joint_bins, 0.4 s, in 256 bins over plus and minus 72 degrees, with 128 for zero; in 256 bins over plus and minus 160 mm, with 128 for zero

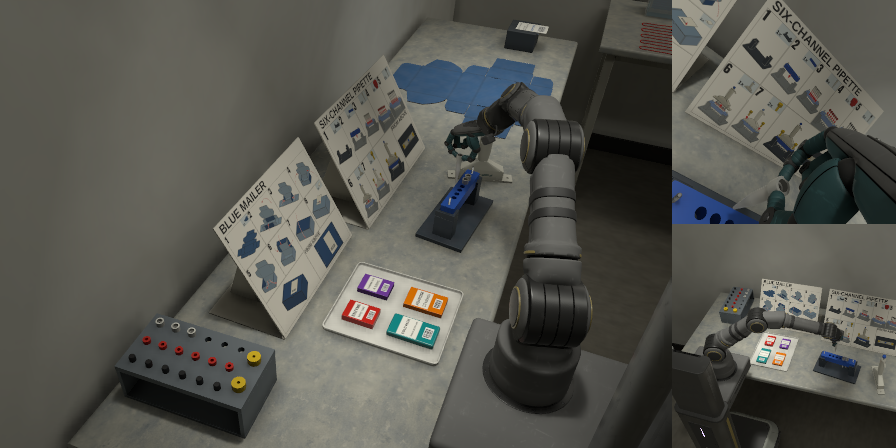R joints 72 45 0 66 39 50 -71, 321 -516 192, 2 -1 -100, 93 -37 2, 4, tips 15 27 91, 16 49 92, 5 38 53. Torso joints 572. Base. Camera 104 736 991, 30 -72 -63, -92 -40 2

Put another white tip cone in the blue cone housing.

130 137 128 117 128 131 127 0 128 128 128 128 128 128 128 128 128 128 128 128 128
